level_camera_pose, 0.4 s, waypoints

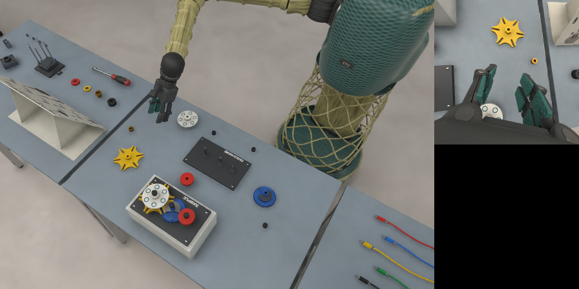R -238 1041 816, -34 91 -25, -59 1 81, 50. Camera 1173, 0 84 54, 100 0 0
R440760454466591475441501581050

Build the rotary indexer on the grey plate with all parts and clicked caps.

R406777457463589473442501582050
